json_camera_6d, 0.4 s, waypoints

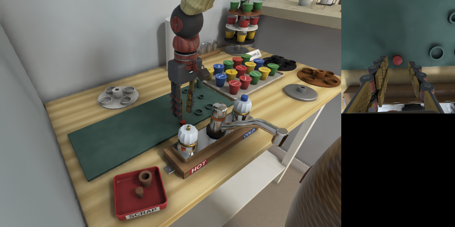R 43 -12 653, 1 78 62, 81 -37 46, 37. Camera 471, -2 -78 -62
{"arm": {"position": [0.043, -0.012, 0.653], "rotation": [-0.588, -0.498, 0.637, 0.809, -0.372, 0.455], "gripper": 0.037}}

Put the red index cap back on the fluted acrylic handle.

{"arm": {"position": [0.043, 0.019, 0.678], "rotation": [-0.587, -0.499, 0.637, 0.809, -0.372, 0.455], "gripper": 0.037}}
